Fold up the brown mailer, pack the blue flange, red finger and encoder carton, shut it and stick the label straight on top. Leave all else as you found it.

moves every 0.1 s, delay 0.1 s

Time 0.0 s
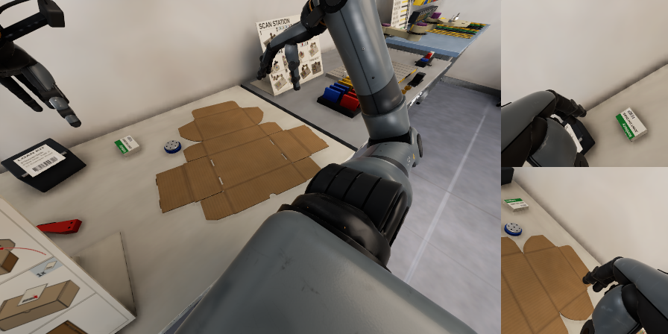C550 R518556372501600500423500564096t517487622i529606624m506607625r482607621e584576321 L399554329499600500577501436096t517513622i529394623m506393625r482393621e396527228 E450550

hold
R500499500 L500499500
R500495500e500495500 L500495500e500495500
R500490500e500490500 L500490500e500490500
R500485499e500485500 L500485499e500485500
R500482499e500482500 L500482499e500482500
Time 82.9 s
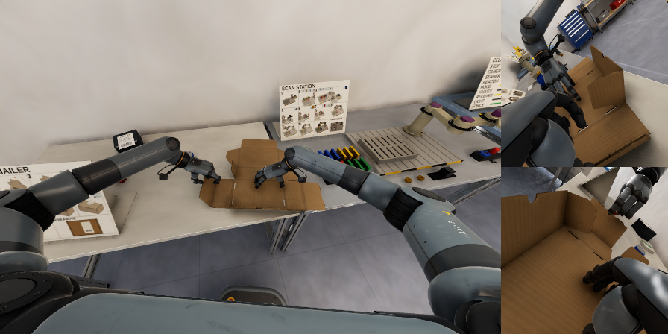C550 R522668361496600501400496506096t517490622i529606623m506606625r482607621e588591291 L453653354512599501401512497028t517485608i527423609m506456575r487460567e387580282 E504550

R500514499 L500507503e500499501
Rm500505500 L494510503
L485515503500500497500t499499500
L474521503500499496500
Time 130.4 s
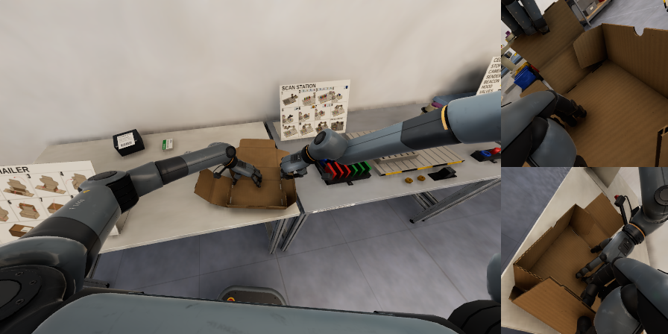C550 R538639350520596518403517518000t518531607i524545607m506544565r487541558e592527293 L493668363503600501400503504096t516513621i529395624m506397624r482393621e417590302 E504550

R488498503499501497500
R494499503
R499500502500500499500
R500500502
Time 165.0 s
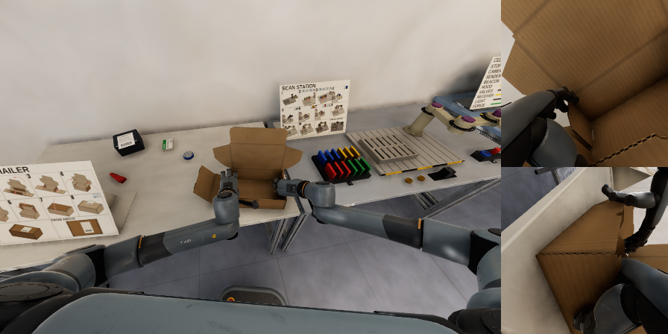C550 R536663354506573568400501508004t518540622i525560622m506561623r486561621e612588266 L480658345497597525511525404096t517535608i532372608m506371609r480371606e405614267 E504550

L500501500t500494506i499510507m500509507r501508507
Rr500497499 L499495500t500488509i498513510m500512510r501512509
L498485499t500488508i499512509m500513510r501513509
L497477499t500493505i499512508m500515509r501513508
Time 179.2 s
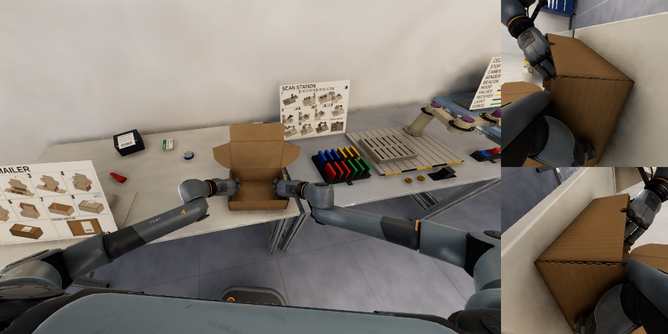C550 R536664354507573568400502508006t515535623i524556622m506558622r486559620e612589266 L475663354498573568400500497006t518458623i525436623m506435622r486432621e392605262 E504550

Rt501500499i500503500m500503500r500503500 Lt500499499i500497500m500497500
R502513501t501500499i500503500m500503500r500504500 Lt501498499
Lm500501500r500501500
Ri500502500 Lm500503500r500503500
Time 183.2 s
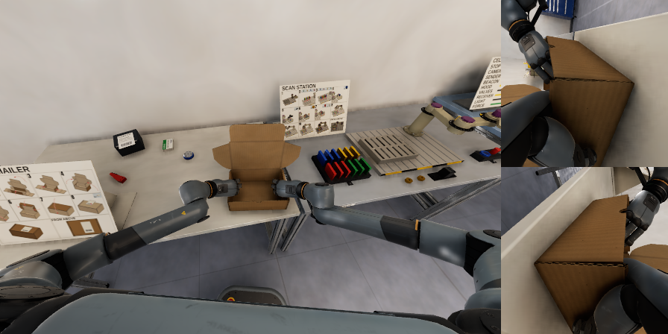C550 R535664354506573568400501507012t515533622i525561622m506561622r486564620e612589266 L476663354500573569400501499009t517464623i525438623m506438623r486438621e392605262 E504550

Rt502509497i500498500 Li500499500m500499500
Li500501500m500501500
Lt501499500i500503500m500503500
Ri500498500 Li500503500
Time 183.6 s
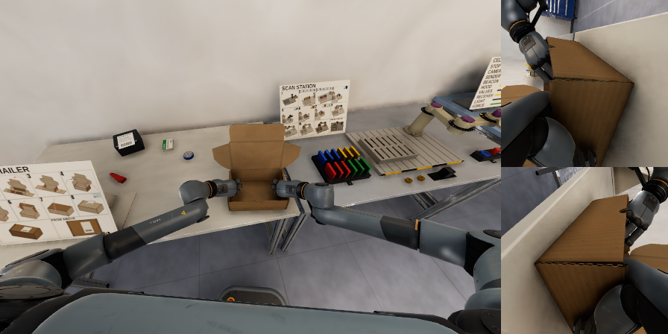C550 R535664354506573568400501507012t515533622i525561622m506561622r486564620e612589266 L476663354500573569400501499012t516465622i525437623m506437623r486436621e392605262 E504550

Rm500498500 Lt501498500
hold
Rt502509497
Rm500498499 Lt501498499
Rt502510497
hold
Rm500498499 Lt501497500
Ri500498499
hold
R502511501t502502498i501506500m500504500r500505500 L497512500t500502499i500497500m500497500r500497500
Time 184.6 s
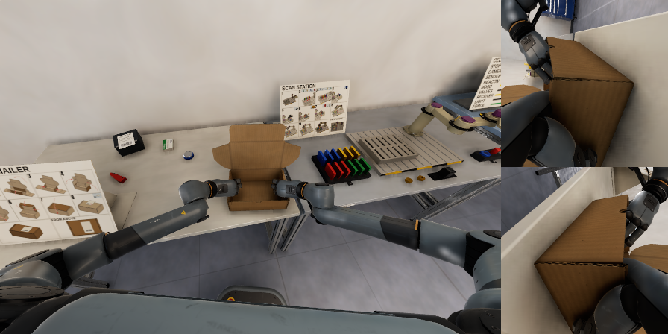C550 R535664354506573568400501507011t515533622i525561622m506561622r486564620e612589266 L476663354500573569400501499009t517464623i525439623m506439623r486436621e392605262 E504550

R502507501t502494500i501516502m500510501r499511501 L498508500t500514500i501490501m500490501r499491500
R501503501504498501500t503489501i502521502m500513502r499511501 L498504500t500521500i501486501m500486501r499489500
R501499502503496501500t502487501i501512501m500512501r499508500 L499500499502500501500t500517501i501488501m500489502r499491500
R501495503501495501500t501489501i500502500m500507501 L500498498500499501500t500508501m500494501
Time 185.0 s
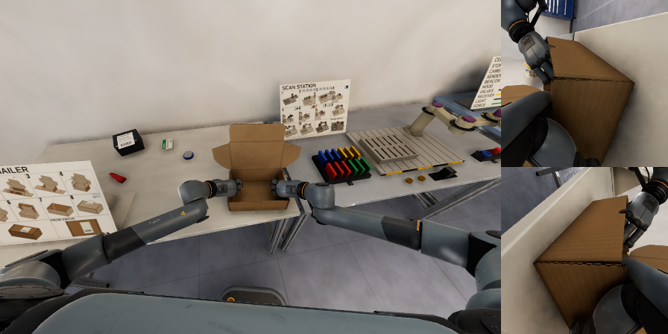C550 R535663353504573568400501506034t518526623i526579624m506572624r485574621e612589265 L476662353500573569400500499036t517480623i526428624m506427624r485426621e392605260 E504550

R501493504500495500500t499493501i500497501m500504501r500502500 L500496498499499500500
R501492503499495500500i500496501m500501501 L500496499499499500500t500499500i500499500m500499500
R501494502498496500500 L500497499499499500500
R501497501t499500500i500497500
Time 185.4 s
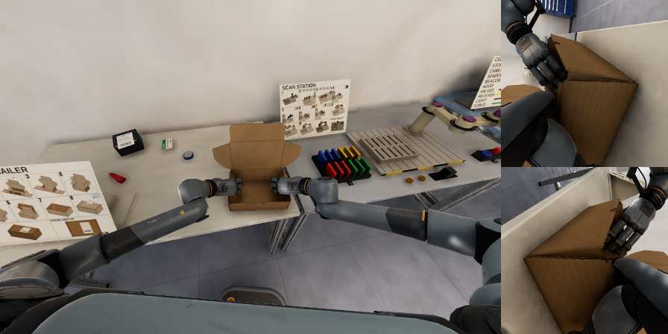C550 R535660354499574567400500498045t518516624i526578625m506578625r485577621e613583268 L476661352498574567400500498044t517484624i526423625m506423625r485423621e391604260 E504550

R501499501
Ri500498499
Ri500498499
hold
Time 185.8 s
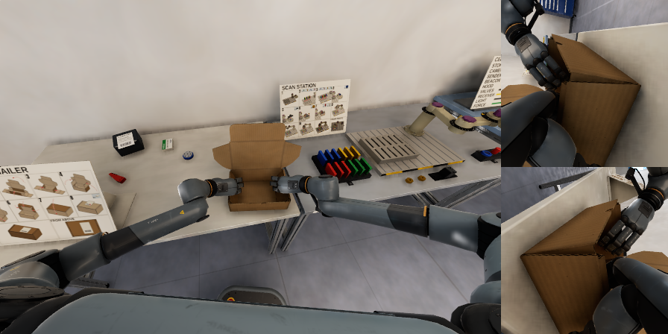C550 R535660354498574567400500498044t517517624i526577625m506577625r485577621e613580269 L476660352498574567400500497044t517483624i526422625m506423625r485423621e391604260 E504550

hold
hold
R500501498 Li500502500
hold
hold
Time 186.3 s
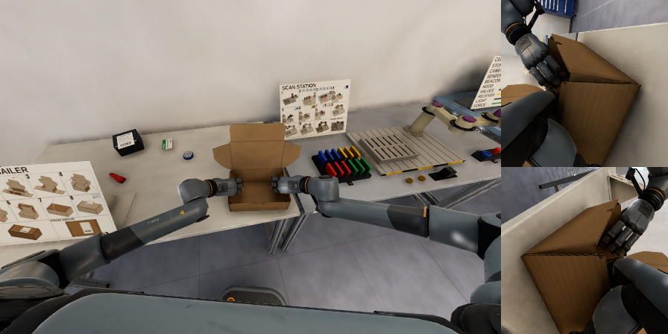C550 R535660354499574567400500498044t517517624i526576624m506577625r485577621e613581269 L476660352498574567400500497043t517483624i526423625m506423625r485423621e391604260 E504550

L500501500
R500500500
Rt500502500i500499500m500498500r500498500 Lt499498500i500501500m500502500r500501500
R500501500t500505500i500501500m500494499r500495500 L500501500499500500500t499495500i500500501m500505500r500505500
R501503500499500499500 L501502500498500501500i500499500m500505500
R500505500497499499500t500504500m500495500r500495500 L501504500497500502500t500496500m500505500r500505500
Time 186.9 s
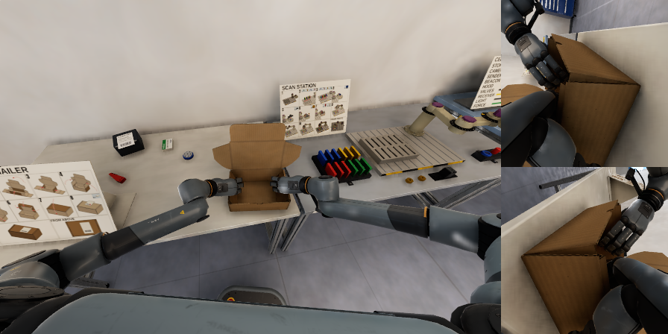C550 R535660354499574567400500498041t517518624i526577624m506575625r485575621e613581269 L476661352498575567400500497040t517481624i526423625m506425625r485425621e391604260 E504550

R500506501496499498500t500504500m500496500r500495500 L502505500496500502500t500496500m500501500r500505500
R500506501496500498500t500504500m500496500r500495500 L502505500496500501500t500496500m500499500r500505500
R501505500497500499500t500504500m500501500r500495500 L502505500497500500500t500496500r500505500
R501504500498500500500t500504500r500495500 Lt500496500r500505500
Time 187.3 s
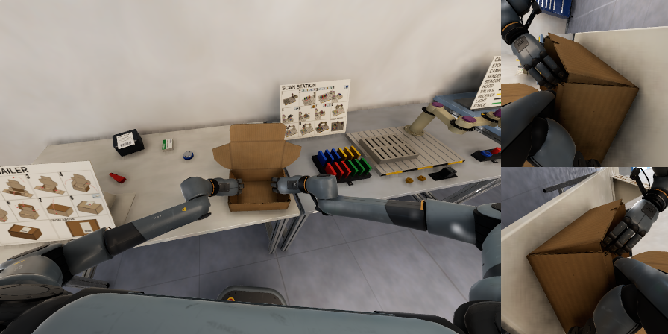C550 R535662354500577563400502497034t517524624i526578624m506569624r485569621e612577273 L476663352496578563400498497034t517476624i526422625m506428625r485431621e392603263 E504550

Rt500504500r500495500 Lt500496500r500505500
R500501500499500501500t500504500r500495500 L500501500499499499500t500496500r500499500
Rt500504500r500500499 Lt500496500
R500501500500500501500t500504500r500501500 L499501500500500498500t500496500
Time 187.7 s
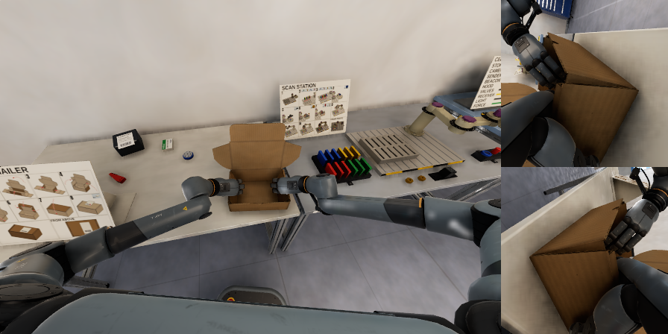C550 R535663354499579562400502497030t517528624i526577624m506571625r486564621e611577274 L477663352497579561400498497030t517471624i526422625m506427625r486435621e392604264 E504550

R501501500500500502500t500504500r500501500 Lt500496500
R500500500500500503500t501508498i500495500m500497500r500504500 L499501500500500498500t500496500
R500500500t502520492i499488498m500494498 L500501500500500498500t500496500
R500500500500500502500t504530487i499483497m500490497 L500500500500500497500t501492497i500505499m500503499r500498500
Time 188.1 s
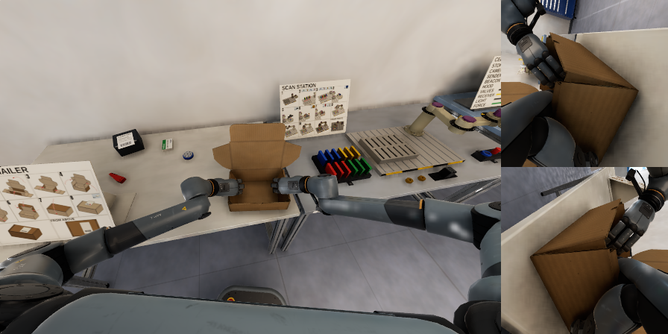C550 R536663354497579561400499497026t517532624i526576624m506571625r486566621e612578273 L477664352499579561400501497026t517467624i526422625m506427625r486432621e392603264 E504550

R499500500500500503500t504527487r500500499 L500500500500500497500t503480492i499512498m500507498
R498500499500499503500t503527488i499490498m500493498r500495499 L500500500500500497500t504469485i499518496m500510497r500500499
R497500499500498504500t503527488m500494499r500496499 Li499514497r500503499
R497500499501498504500t504528487 L503499500501501497500t504470486m500506498r500504499
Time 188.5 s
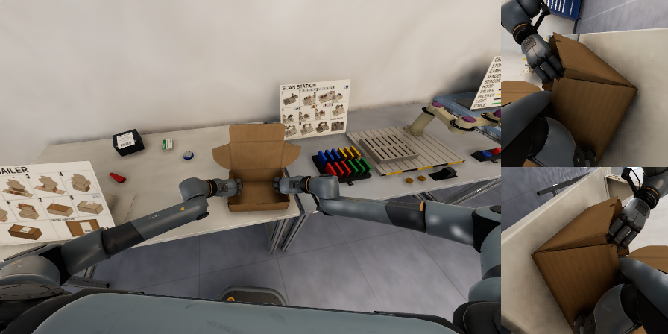C550 R537664354497579561400497498007t517538621i525562622m506562622r486567620e612579272 L476664352501579561400504496013t517463622i525433623m506433623r485431621e391603263 E504550

R497500499501498504500t504528486m500496499r500498500 L504499500501501496500
R496501500501498504500 Lt504471486i500502500r500503500
Rr500498500 L505500500501502497500m500502500
Rr500498500 Lr500502500
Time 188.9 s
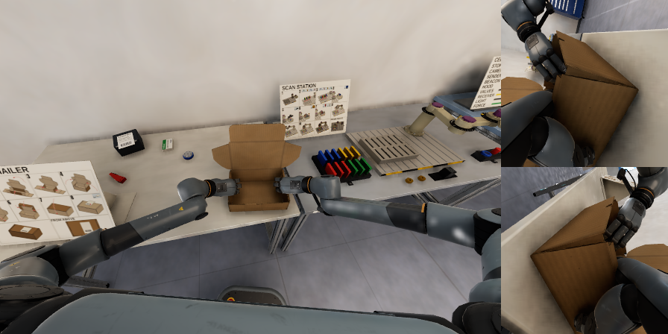C550 R537663354495579561400494499005t516539622i525560622m506561623r486563620e612580271 L475664352501579561400506495005t516460622i525439622m506438622r486435620e391603262 E504550

Rr500498500
Lr500499500
Rr500497499
hold
Rt505527487 Lm500502499r500501500
hold
Li500501500
Ri500498499 Lr500499500
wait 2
Lr500501500
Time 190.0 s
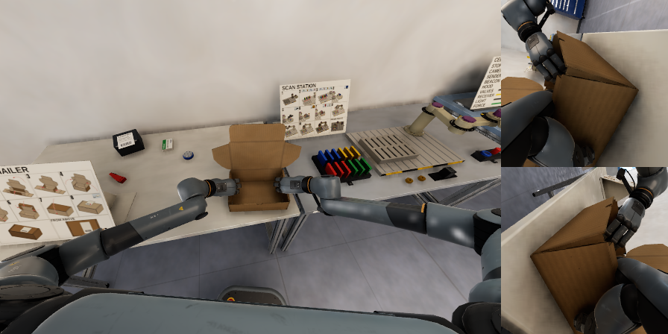C550 R537663354495579560400494499005t517539622i525560622m506561623r486562620e612580271 L475664352502580560400506495005t516460622i525439622m506438622r486436620e391603263 E504550

Lm500503499r500502500
Rr500497499 Lt505473487r500501500
Lr500498500
Ri500498500
Lr500499500
Rt504527487m500497499 Lr500503500
L505500500m500503498r500503500
R496502500500497501500 L504501500500502499500t504473487r500501500
R496503500498497499500 L504502500499502501500i501500500r500496501
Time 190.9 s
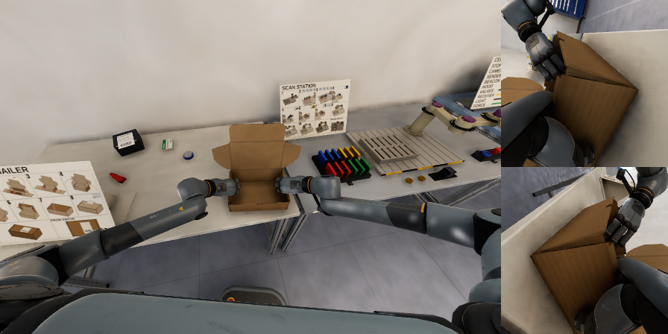C550 R537663354495580560400494499005t516539622i525560622m506561623r486562620e612580272 L475664352502580560400506495005t516460622i525439622m506439622r486437620e391603263 E504550

R496504500497497497500r500496499 L503503500497502503500t504474487
R496504499496497496500 L503503499496502504500r500499500
R496505500495498496500i500497499m500496499 L503504500495502504500t505473487i500505499m500507498r500505499
R495505500494499496500r500497499 L503504500494501504500m500508498
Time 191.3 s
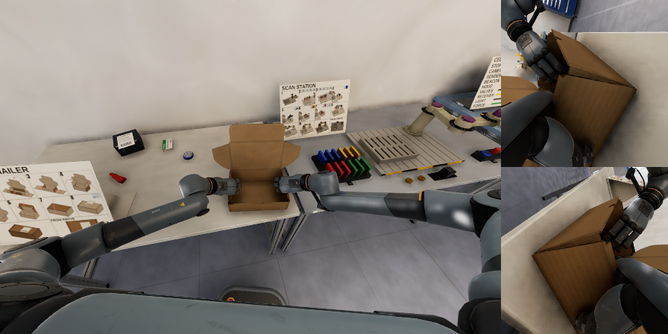C550 R537664355499583556400501497004t516541622i525561623m506561623r486561620e610573278 L475664352496583556400499495004t515458621i525437623m506437621r486434621e391601266 E504550

R496505500493500495500 L504504500493501504500t506474488
R495506500492500495500 L504505500492500504500i500506498m500508497r500503499
R495506500491500494500t506525488 L504505500491500505500
R495507500491500494500 L504506500491500505500
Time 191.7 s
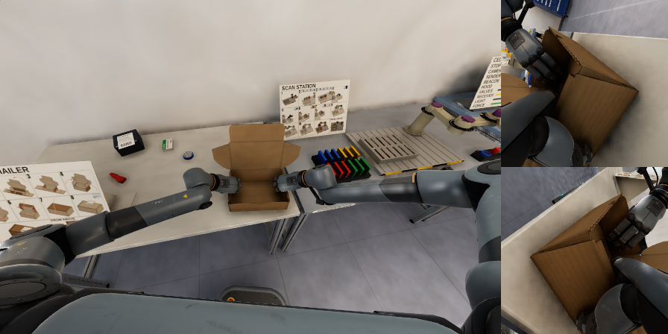C550 R537664355506587548400508497004t515541621i525562623m506561623r486560619e606564287 L475664352491587548400492495003t514458622i525438623m506438621r486438620e391598272 E504550

R496507500492500494500i500495498 L504507500491500505500t507473487r500501500
R497507500493500495500i499492497m500495498r500500501 L503507499492500504500
R497507500494500497500 L503507499494500503500
hold
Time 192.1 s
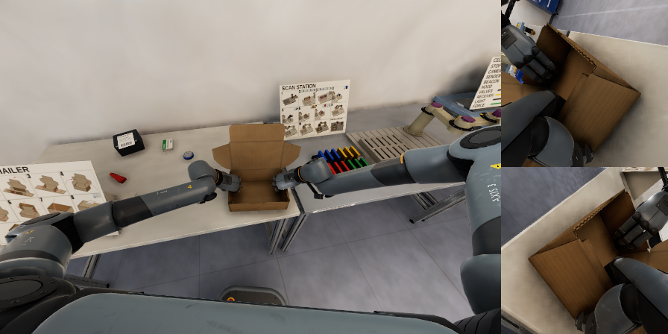C550 R537664355512591540401515497004t515541621i525562622m506561622r486560620e597554295 L475664352485591539401485496004t515458622i525437623m506439621r486439620e394596278 E504550

R498507499m500496499r500502500
Rt505525487
hold
Rt504522490i500493498m500497499r500499500
R497507499499499500500t502509496i500497499m500498499r500499500
R497506498500499501500t500499500i500501500m500501500r500500501
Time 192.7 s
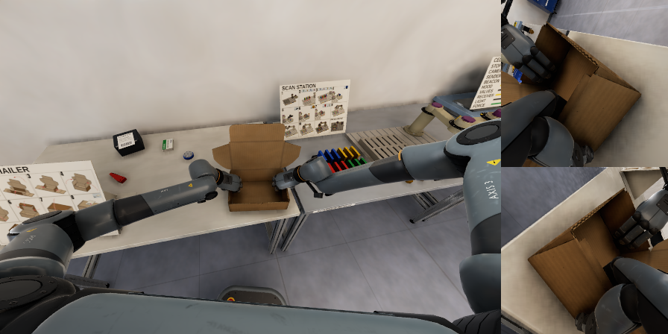C550 R537664355513591539401515497004t515541621i525562623m506561622r486562620e596553296 L475664352484591539401484496004t515458622i525437623m506439621r486439620e394596279 E504550

R496504498502499503500r500502500
R497499498505499505500t501500500i500502500m500502500
R499496499507500506500
R499496499509500506500t501504499
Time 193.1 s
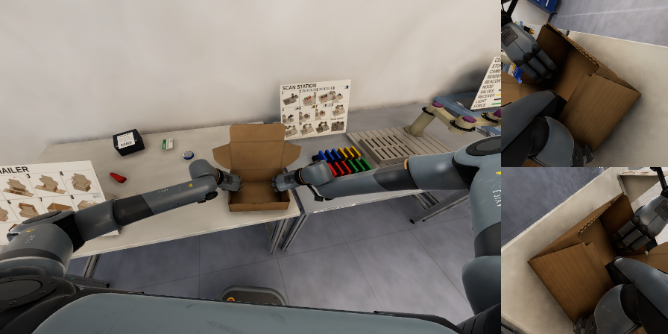C550 R536664354508589544401510497012t515535623i525564623m506563622r486563620e600557292 L475664352484591538401484496004t515458622i525437623m506439621r486439620e394596279 E504550

R498497499511499506500t501506498 Lt508473487i500505499
R499498499512499506500t501507498
R499499500512499507500t501509497
R499499500512499507500t501509497
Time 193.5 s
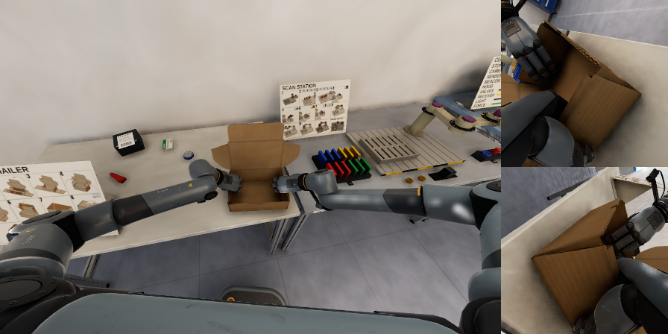C550 R536663354501582558400503497014t515534623i525564623m506563622r486563620e609570280 L475664352484591538401484496004t515459622i525437623m506439621r486439620e394596279 E504550

R500498500510500505500t500511496i500499500
R499498500508500503500t500512496
R498499500t501501500i500505502m500504502r500500501
R498500500t501503500i500503502m500502502
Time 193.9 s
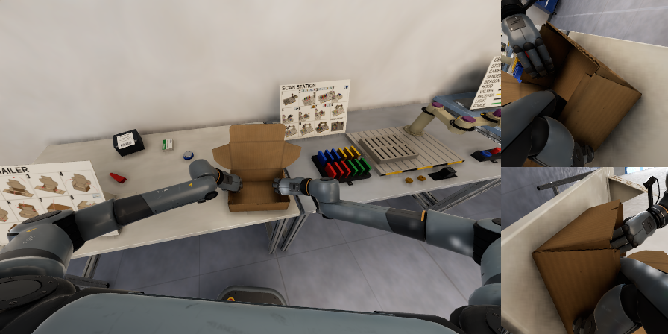C550 R536662354497574567400498497013t516534623i525565623m506563622r486563620e613583268 L475664352484591538401484496004t516458622i525437623m506439621r486439620e394596279 E504550

Rt501506498i500500501
Rt500506498i500497499m500499500
R499501501501500501500t500507499i500497499m500498500r500499500
Rt501516495i499492498m500496499
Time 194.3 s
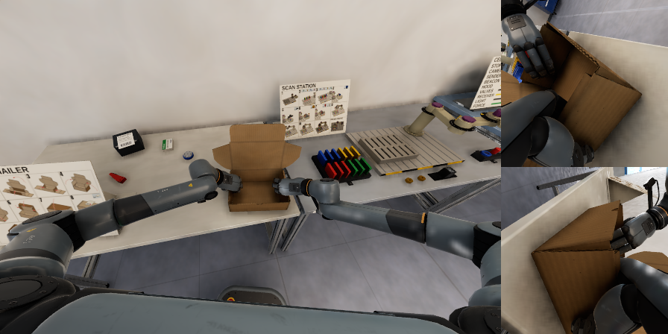C550 R536662354496573568400497497017t517533623i525567624m506565624r486563621e613584267 L475664352484591538401484496004t516458622i525437623m506439621r486439620e394596279 E504550

Rt503527489i499487496m500493497
R498502501t504531486i499486495m500492497
R497504500t504531486m500494498
Ri500494498r500498500
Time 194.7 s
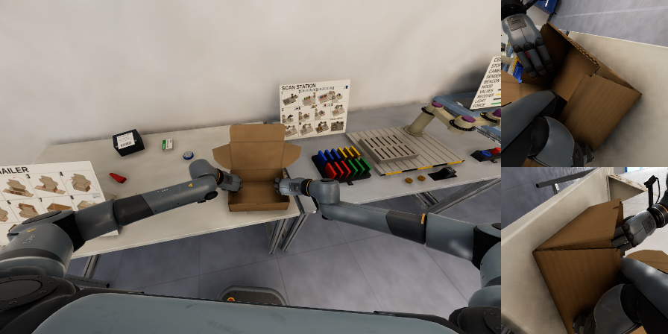C550 R536662354497573568400498498005t517537622i525557621m506559622r486562621e613585267 L475664352484591538401484496004t516458622i525437623m506439621r486439620e394596279 E504550

R497505500t504530486
Rr500499500
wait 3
R496505500t504529486
hold
hold
R496506500 Lt508474487i500505498
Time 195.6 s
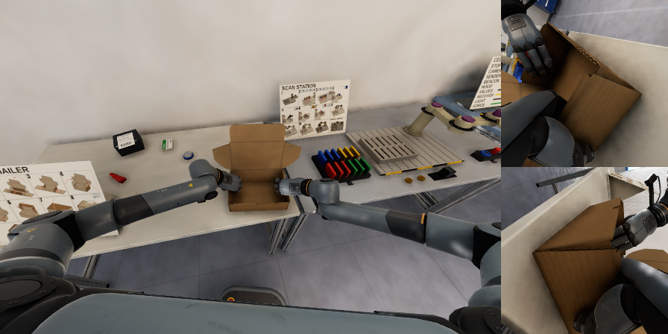C550 R537663354498574567400498499004t516538623i525558622m506559622r486561621e613585267 L475664352484591538401484496004t516458622i525437623m506439621r486439620e394596279 E504550

R497507500
R497508500
R497510500m500496498
R497512500t505529486i499493498m500497499
R498513499i499493497
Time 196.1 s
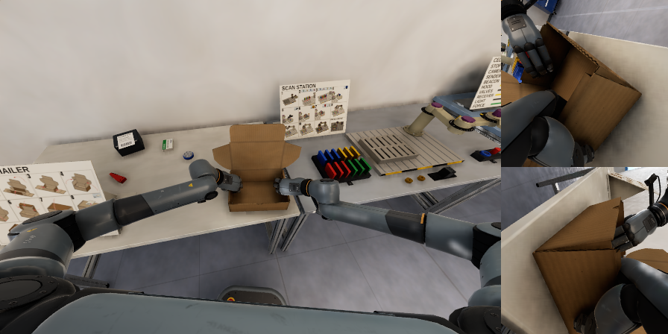C550 R537663355498574567400498499004t515538623i525558622m506559622r486561621e613585268 L475664352484591538401484496004t516458622i525437623m506439621r486439620e394596279 E504550

R498514499
R498514500
hold
hold
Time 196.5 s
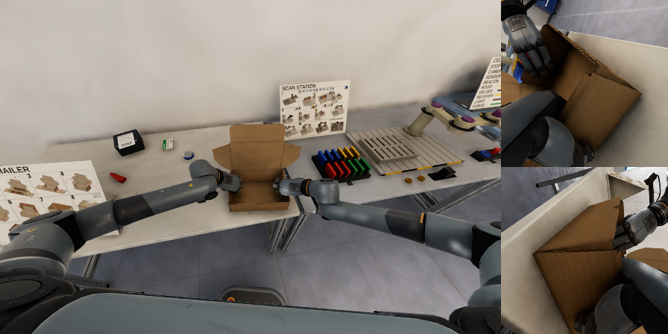C550 R537663355498574567400498500004t515538622i525558622m506559622r486561621e613585268 L475664353484591539401484496004t516458622i525437623m506439621r486439620e394596280 E504550

R498514500t506525489i500495499m500498499
Rt505522491i500497499
Rt505520492i500498500m500499500 Lt508474488i501505499m500507497r499502499
R498515500t505518493i500499500
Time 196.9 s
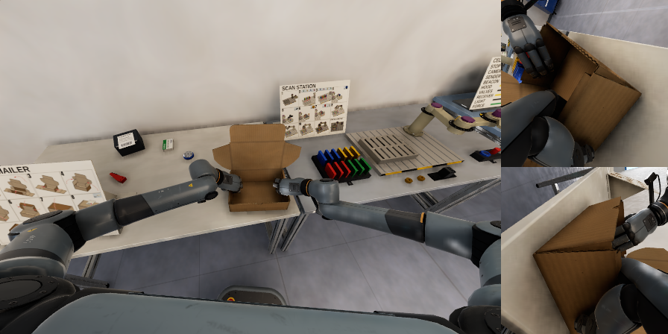C550 R537663355498575567400498500005t514538622i525558622m506559622r486561621e613584269 L475664353484591539401484496004t516458622i525437623m506439621r486439620e395596280 E504550

Rt505517494m500500501
Rt505516494i500499500
hold
Rt505516494i500500499m500500499
Rt504515495
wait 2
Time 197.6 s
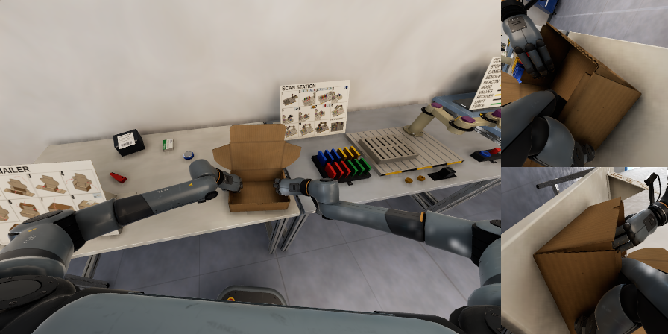C550 R537663355498575566400498499006t514537622i525559622m506560623r486561621e613584269 L475664353484591538401484496004t516458622i525437623m506439621r486439620e395596280 E504550

Rt505514496i500501501
R499515500t505512496m500501500
Rt504511497i500502501m500501501
R499515500t504510497
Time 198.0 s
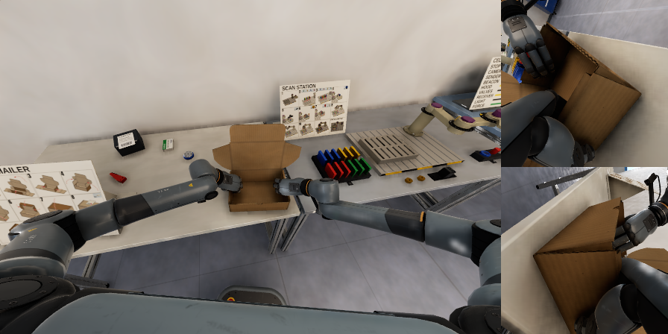C550 R537663355498575566400498499008t514536623i525560623m506560623r486561621e613584269 L475664353484591538401484496004t516458622i525437623m506439621r486439620e395596280 E504550

Rt504509497i500502500 Lt507475488i501505499m500508497r499502499
R499515500 Li501505499r499502499
Rt504509498 Li501505499r499502499
Rm500501500 Li501505499r499501500
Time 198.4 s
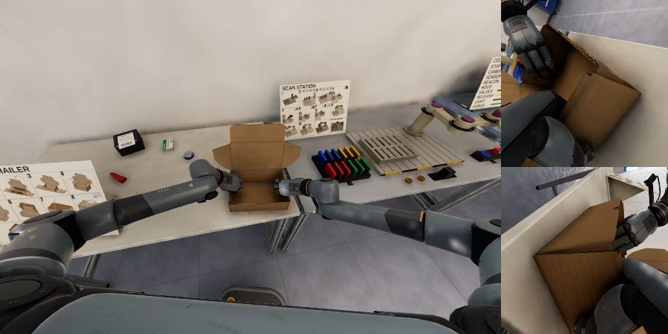C550 R537663354497575566400497499011t514535623i525562623m506561624r486561621e613584269 L475664352484591538401484496004t516458622i525437623m506439621r486439619e395596280 E504550

R500515500 Li501505499r499501500
Li501505498r499501500
Li501505498r499502499
R500513500504498500500 Li501505499r499502499
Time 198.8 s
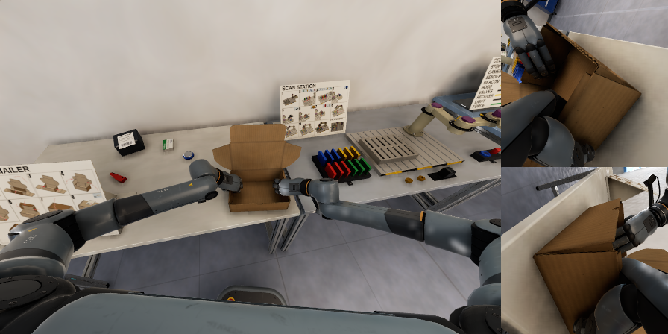C550 R536664354497575566400497498012t514534623i525563623m506562624r486561621e613584269 L475664352484591538401484496004t516458622i525437623m506439621r486439620e395596280 E504550

R500509500504498499500 Li501505499r499502499
R499505501504498498500 Li501505499r499501500
R498500502504498496500t503509498 Li501505499r499501500
R497498502503498494500 Li501505499r499501500
